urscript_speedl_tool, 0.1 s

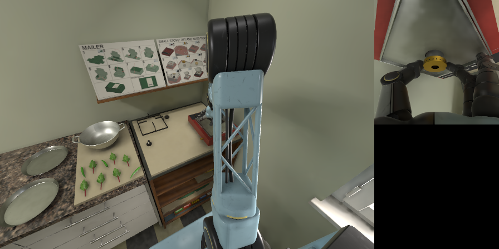R 197 598 794, 17 86 48, -91 -4 41, 50, tips 0 -42 176, 30 99 175, 0 31 177, -30 108 170. Camera 724, 0 63 78, 100 0 0

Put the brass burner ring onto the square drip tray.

speedl(in_tool([-0.001, -0.003, 0.013, 0.00, 0.00, 0.00]), a=5)
rq_move(197)
set_thumb([0.000, 0.000, 0.000])
set_index([0.000, 0.000, 0.000])
set_middle([0.000, 0.000, 0.000])
set_ring([0.000, 0.000, 0.000])
